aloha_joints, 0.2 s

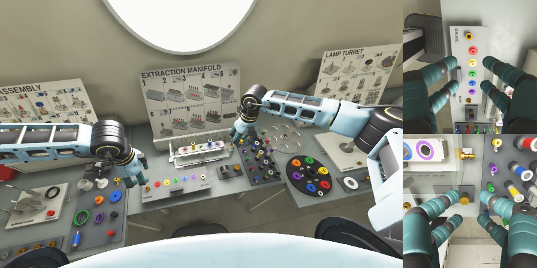R joints 74 47 -93 95 -98 80 -47, 459 -208 162, -11 0 -99, 11 -99 -2, 21, tips 19 -19 131, 19 18 131, -19 18 131, -19 -18 131. L joints 104 57 -125 134 -101 68 84, 332 186 205, 0 0 -100, 99 13 0, 31, tips 19 23 131, 19 -23 131, -19 -23 131, -19 23 131. Torso joints 828. Base. Head -5 55. Camera 126 -6 717, 57 -5 -82, -9 -100 0
[1.819, 0.999, -2.176, 2.344, -1.759, 1.194, 1.467, 0.27, 0.019, 0.023, 0.131, 0.019, -0.023, 0.131, -0.019, -0.023, 0.131, -0.019, 0.023, 0.131, 1.291, 0.818, -1.619, 1.662, -1.703, 1.405, -0.821, 0.19, 0.019, -0.019, 0.131, 0.019, 0.018, 0.131, -0.019, 0.018, 0.131, -0.019, -0.018, 0.131, 0.828, 0.000, 0.000, 0.000, -0.089, 0.961]

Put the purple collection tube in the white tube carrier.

[1.819, 0.997, -2.176, 2.344, -1.759, 1.195, 1.468, 0.27, 0.019, 0.023, 0.131, 0.019, -0.023, 0.131, -0.019, -0.023, 0.131, -0.019, 0.023, 0.131, 1.278, 1.045, -1.620, 1.776, -1.736, 1.353, -0.925, 0.19, 0.019, -0.019, 0.131, 0.019, 0.019, 0.131, -0.019, 0.018, 0.131, -0.019, -0.018, 0.131, 0.828, 0.000, 0.000, 0.000, -0.092, 0.960]
